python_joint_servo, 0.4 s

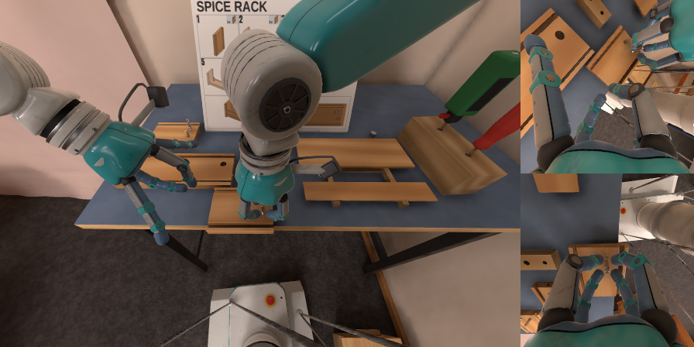R joints 77 18 -103 103 70 -64 -23, 297 -25 46, -1 0 -100, -63 78 1, 19, tips 0 -16 123, 16 0 122, 0 16 123, -17 0 122. L joints 24 41 -45 115 -113 70 -40, 328 105 88, -4 -57 -82, -7 -82 57, 10, tips 0 12 123, 92 0 112, 0 -11 123, -92 0 112. Torso joints 544. Base. Head -5 52. Camera 151 -7 331, 61 -5 -79, -9 -100 0
right.servo_j([1.341, 0.316, -1.790, 1.794, 1.214, -1.119, -0.404])
right.gripper.move(0.019)
right.move_thumb(0.000, -0.016, 0.123)
right.move_index(0.016, 0.000, 0.122)
right.move_middle(0.000, 0.016, 0.123)
right.move_ring(-0.017, 0.000, 0.122)
left.servo_j([0.413, 0.708, -0.790, 2.012, -1.981, 1.221, -0.691])
left.gripper.move(0.010)
left.move_thumb(0.000, 0.012, 0.123)
left.move_index(0.092, 0.000, 0.112)
left.move_middle(0.000, -0.011, 0.123)
left.move_ring(-0.092, 0.000, 0.112)
torso.move(0.544)
base.move(0.000, 0.000, 0.000)
head.move(-0.089, 0.907)

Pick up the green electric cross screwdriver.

right.servo_j([1.410, 0.434, -1.723, 1.944, 1.274, -1.183, -0.300])
right.gripper.move(0.057)
right.move_thumb(0.000, -0.036, 0.123)
right.move_index(0.036, 0.000, 0.123)
right.move_middle(0.000, 0.036, 0.123)
right.move_ring(-0.036, 0.000, 0.123)
left.servo_j([0.414, 0.706, -0.791, 2.011, -1.982, 1.222, -0.689])
left.move_index(0.095, 0.000, 0.109)
left.move_middle(0.000, -0.012, 0.123)
left.move_ring(-0.095, 0.000, 0.109)
head.move(-0.091, 0.908)
